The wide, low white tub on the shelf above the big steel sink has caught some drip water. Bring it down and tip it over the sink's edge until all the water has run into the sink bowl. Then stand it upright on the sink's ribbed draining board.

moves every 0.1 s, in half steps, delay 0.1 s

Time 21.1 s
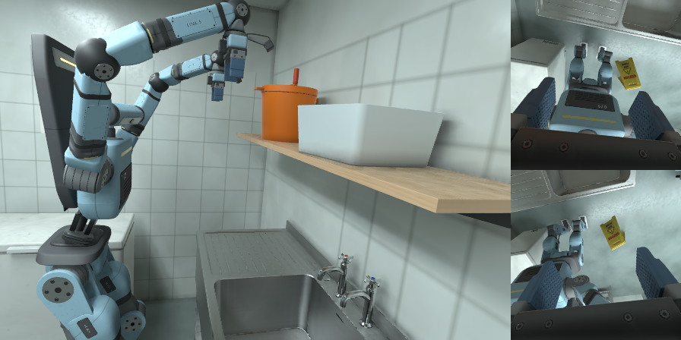C509 R483471476500600500525500403094e402470440 L456481598500600500525500403094e374461648

hold
R500494500 L500494500
R500482500e500482500 L500482500e500482500
R500466500e499464498 L500466500e500464500
R498452501e501456502 L498452501e500456500
R498450501e503456505 L498448501e501460497
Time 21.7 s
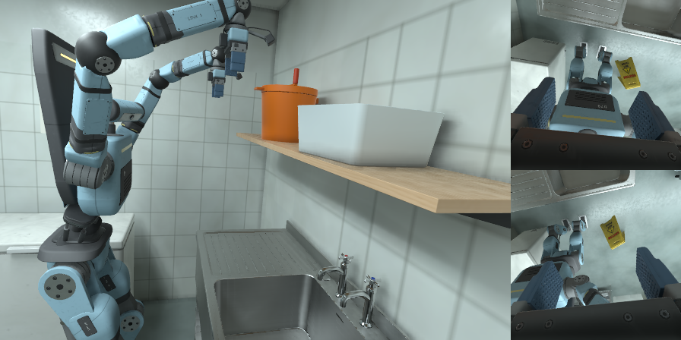C509 R483463476500600500525500403094e402464440 L456474598500600500525500403094e374455648

R500456500e502458504 L500456500e501460497
R502460499e500460500 L502462499e500460500
R502462499e499460498 L502462499e501460502
R500470500e497462495 L500470500e497460504
R500484500e497476493 L498484501e497472504
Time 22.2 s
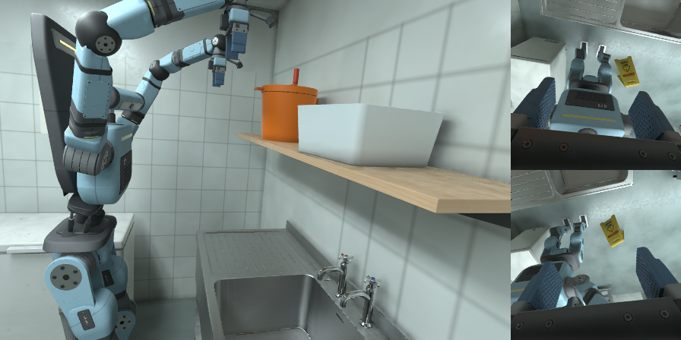C509 R483452476500600500525500403094e402453440 L457463598500600500525500403094e374444648

L497496499
R500500500
hold
hold
R509504500502506499500
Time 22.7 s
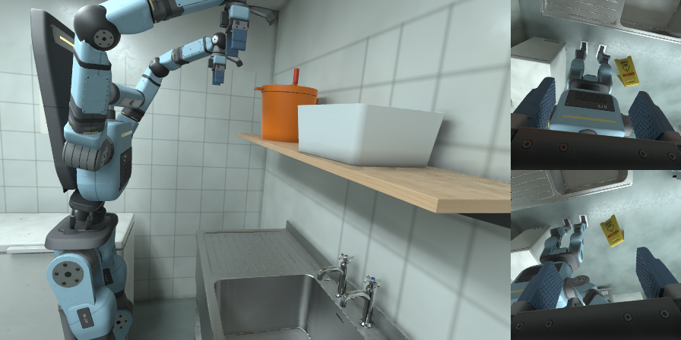C509 R483452476500600500525500403094e402452440 L456462598500600500525500403094e374442648

R517508499504512498500e516510497
R530512497504520498500e528516494
R544516495505528497500e529512500
R555522494509532496500e530512503
R556524498509534496500e536520501
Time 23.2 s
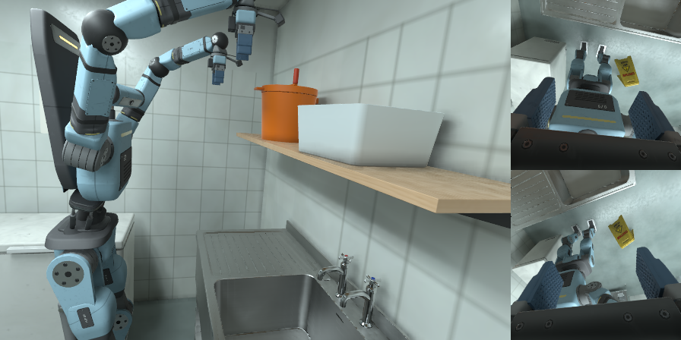C509 R493456475503600505504505400094e409455440 L456462598500600500525500403094e374442648

R556522496508536494500e535518504
R556520496508536494500e528512509
R554520497509536496500e531512510
R554520497509536496500e536520505
R557522495506536495500e534520506
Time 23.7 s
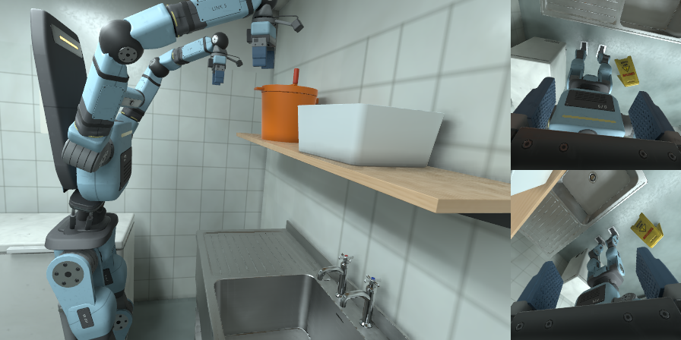C509 R508461474510599511469514406094e418460442 L456462598500600500525500403094e374442648

R559524494506534495500e529514511
R556522496508534494500e534520506
R556520496508536494500e535524508
R556522496509536496500
R556522496509536496500
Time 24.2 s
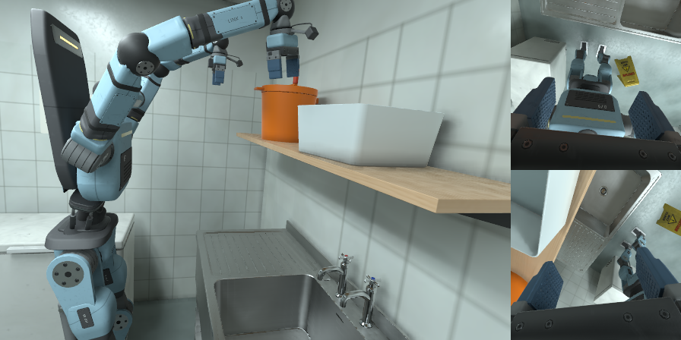C509 R524468473518597514440522423094e428465445 L456462598500600500525500403094e374442648

R556520496508536494500e532520516
R557520493508534494500e535524514
R557524493508534494500
R557522493508536494500 L502500499
R551520496507534497500
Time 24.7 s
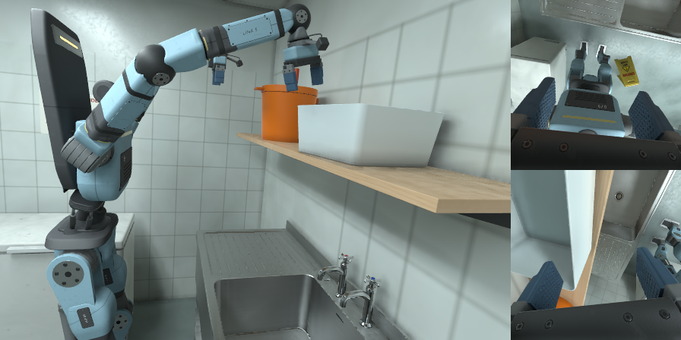C509 R540474471528595514419531450094e437470451 L456462598500600500525500403094e374442648

R546516498507530497500e535526523
R535512499505522496500e531530510
R524510495503514496500e522524505
R512506497e511512504
R502500499500502500500e503504501
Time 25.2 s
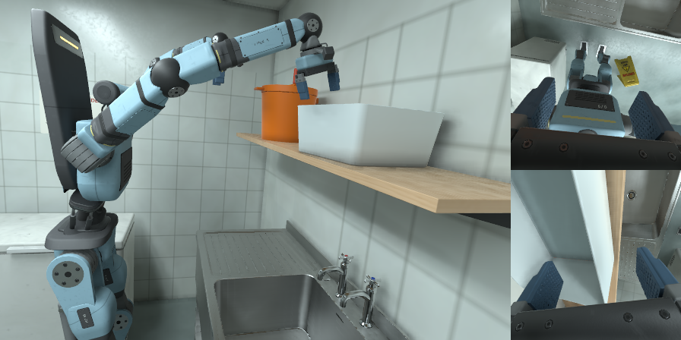C509 R549477471532594512412534467094e444476455 L457462598500600500525500403094e374443648

R498498501
hold
hold
hold
R502516499498500505500
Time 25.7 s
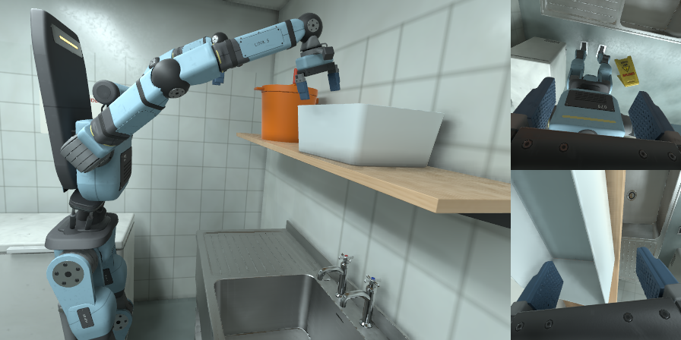C509 R549477471532594512412534467094e444476455 L456462598500600500525500403094e374442648

R502534499496500511500
R504552503494500516500e520524504
R504560503491500519490e525534506
R504564503492500521500e528538509
R504560503493500519474e528540509
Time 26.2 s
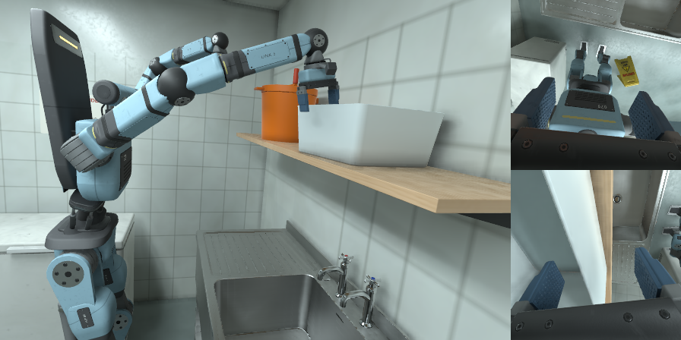C509 R549491471517598506408518465084e449483456 L456462598500600500525500403094e374442648

R503544501493500514500e522534509
R500528500496500511500e514522507
R498512501e508510503
hold
R498500501
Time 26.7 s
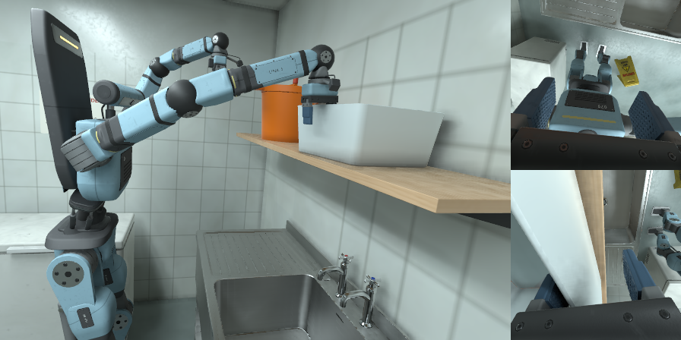C509 R550498471509600503407510465064e453488457 L456462598500600500525500403094e374442648

R500500500500500500460
R502500499500500500460
R500500500500500500460
R500500500500500500460
R500500500500500500461
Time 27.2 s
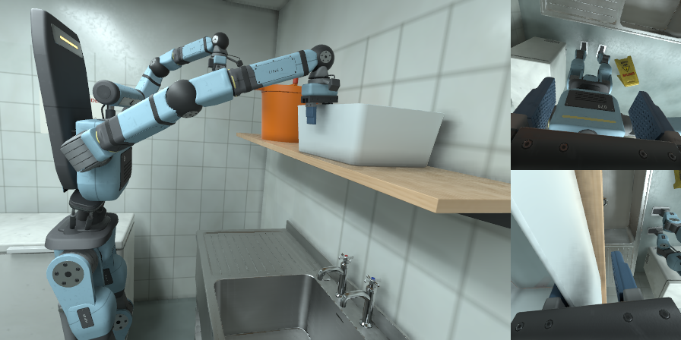C509 R550498471509600503407510465024e453488458 L457462598500600500525500403094e374442648

hold
hold
hold
hold
R497504499501500497500
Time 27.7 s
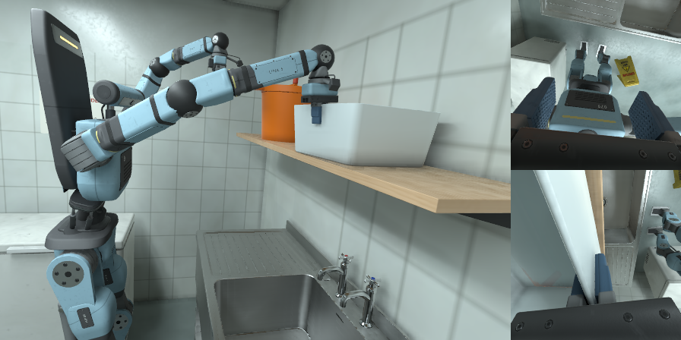C509 R550498471509600503407509465004e453488458 L456462598500600500525500403094e374442648

R495506498502500495500
R493508494504500489500
R490510493507500481500
R489512492508500479500
R489510492509498481500
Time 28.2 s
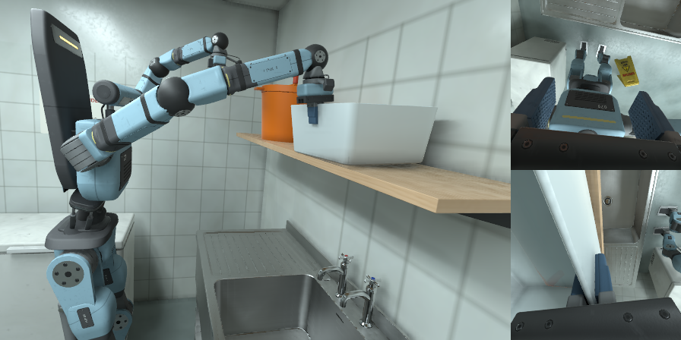C509 R546498471518598506408519466004e448488446 L456462598500600500525500403094e374442648

R493506494508498483500
R496502495505500487500
R498492496504500489500
R501482497
R500474500503500492500
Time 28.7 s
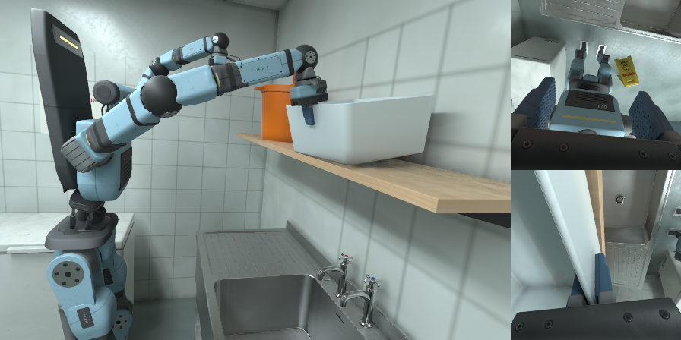C509 R545498469525596509410526466004e443489438 L457462598500600500525500403094e374442648

R497472504
R493478503
R495484503
R498484501502500490500
R500486500503500488500
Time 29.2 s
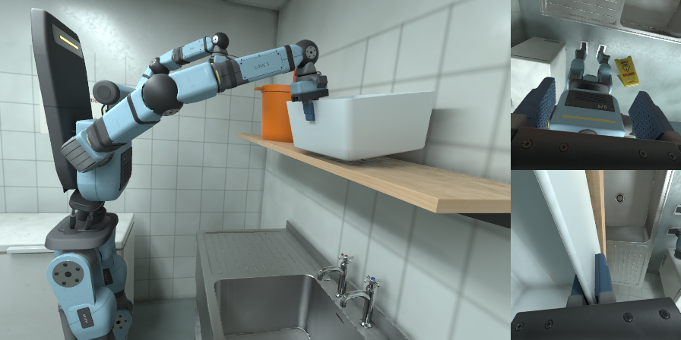C509 R545495469526596509410528466004e443488439 L457462598500600500525500403094e374442648

hold
hold
R495490503504500494500
R497490504503500492500
R494492501
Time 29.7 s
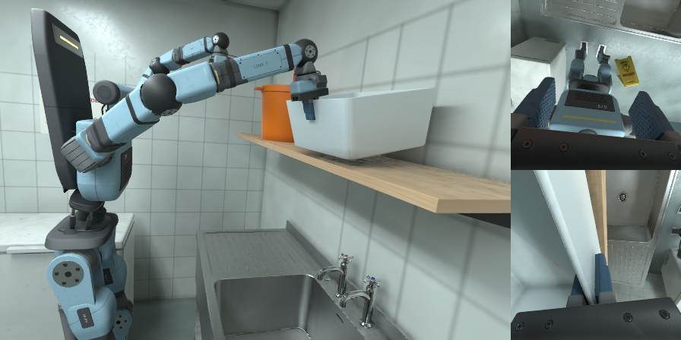C509 R545495469527596511410529467004e443488438 L457462598500600500525500403094e374442648

R485492496500500491500
R471490489
R457490485
R443490478
R431492475
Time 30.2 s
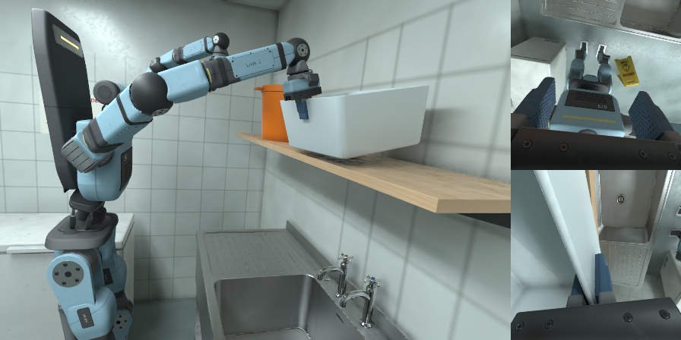C509 R536495466528596510410529467004e436489429 L457462598500600500525500403094e374442648

R419492469
R409490466e446528428
R402490464e444538429
R399490464e439540431
R398492462e439544436
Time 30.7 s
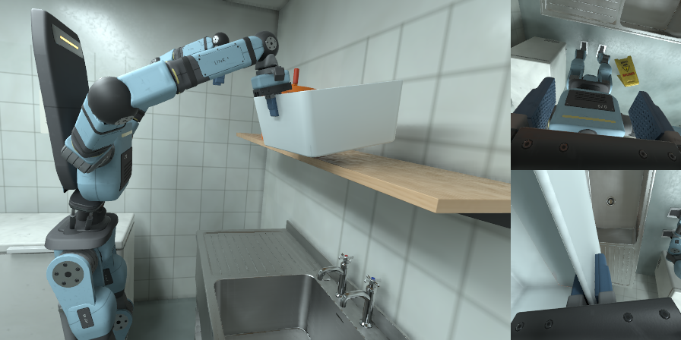C509 R512495456528596510410530467004e420497410 L457462598500600500525500403094e374442648

R400492461e445548444
R401492463e445554449
R402494466e447558454
R408504468
R417516468504498494500
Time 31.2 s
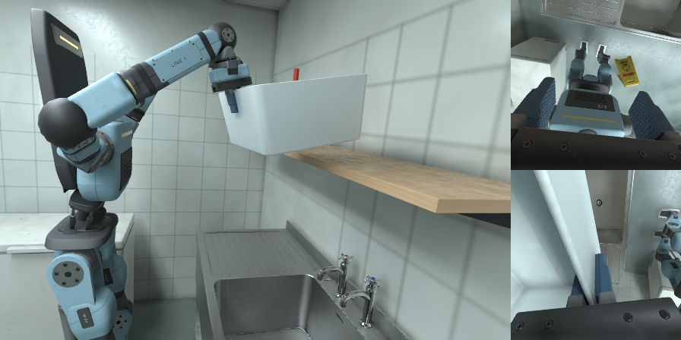C509 R485495446528595510411530467004e405511397 L457462598500600500525500403094e374442648

R425530471
R434544478504498494500
R445558482502496495500
R453572485502496495500
R459582488502496495500
